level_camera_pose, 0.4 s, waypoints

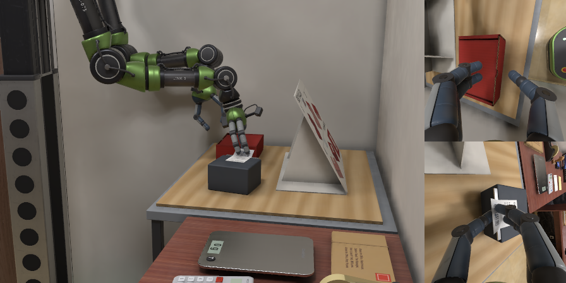R 91 373 1438, 15 70 -70, -30 -64 -70, 4, tips 0 -7 146, 12 8 147, -12 21 147. L 8 346 1731, 34 86 -39, -88 44 20, 45, tips 0 32 145, 12 -31 146, -12 -30 147. Base. Camera 468, 0 23 97, 100 0 0
R523593609515570430470436430004t500500500i500500500m500500500 L502587683534586461412544520045t500500500i500500500m500500500 B500500500

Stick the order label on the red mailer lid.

R521588606515570430470436430000t500508496i500492496m500493498
